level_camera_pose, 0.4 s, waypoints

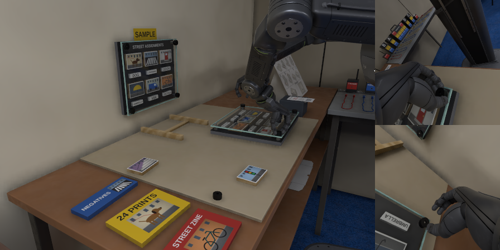R 259 292 1277, 0 100 0, -78 0 63, 26, tips 12 20 104, 20 58 105, 5 59 105, -8 34 55, -18 33 50. L 311 335 893, 1 100 1, -95 1 -33, 15, tips 13 -23 105, 19 -51 104, 5 -51 104, -8 -36 47, -18 -35 43. Base. Camera 394, -1 32 95, 100 2 0
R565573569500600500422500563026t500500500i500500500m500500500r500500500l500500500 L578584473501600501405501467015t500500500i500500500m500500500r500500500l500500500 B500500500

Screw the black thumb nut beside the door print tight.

R565573570500600500422500563026 L578583474500600500402500479018t500501500i500498500m501498500r500501500
